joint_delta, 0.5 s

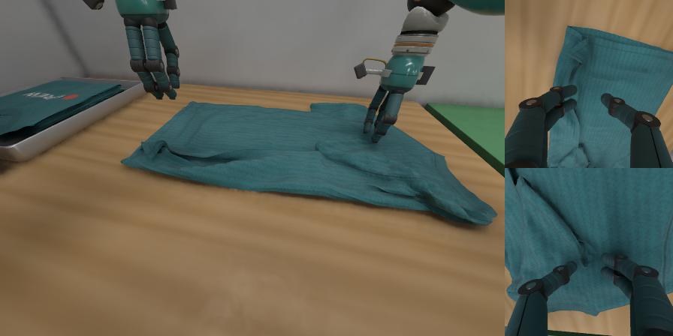R joints 69 41 -54 52 78 -93 43, 552 -280 39, -17 5 -98, 91 -37 -17, 34, tips 0 -26 146, 12 25 147, -12 25 146. L joints 80 43 -60 80 -98 95 51, 531 150 146, 0 0 -100, 100 0 0, 34, tips 0 26 145, 12 -25 147, -12 -25 146. Torso joints 486. Base. Head 0 42. Camera 192 0 250, 74 0 -67, 0 -100 0

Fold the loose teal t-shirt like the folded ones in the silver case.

R523520487520526482513499t500499500i500500500m500500500 L499499500499500500499499t500500500i500500500m500500500 B500500500
